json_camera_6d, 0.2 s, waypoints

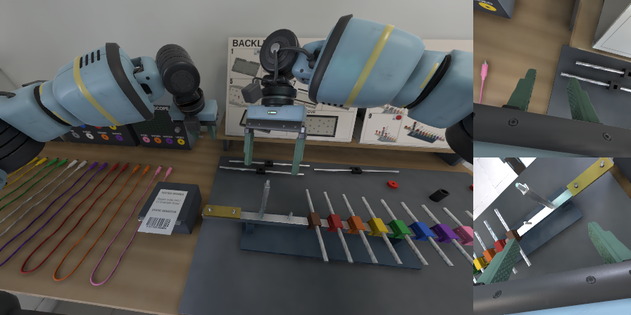R 73 14 345, -7 97 22, -86 -17 48, 95. L -100 -69 487, 6 47 88, 100 4 -9, 44. Base. Camera 428, 0 -75 -67
{"right": {"position": [0.073, 0.014, 0.345], "rotation": [-0.504, 0.156, -0.849, -0.861, -0.166, 0.481], "gripper": 0.095}, "left": {"position": [-0.100, -0.069, 0.487], "rotation": [0.076, -0.883, 0.462, 0.995, 0.040, -0.088], "gripper": 0.044}, "base": [0.000, 0.000, 0.000]}

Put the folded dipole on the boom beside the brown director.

{"right": {"position": [0.192, 0.018, 0.325], "rotation": [-0.837, 0.171, -0.520, -0.544, -0.361, 0.757], "gripper": 0.095}, "left": {"position": [0.006, -0.045, 0.501], "rotation": [0.068, -0.919, 0.388, 0.996, 0.041, -0.077], "gripper": 0.044}, "base": [0.000, 0.001, 0.000]}
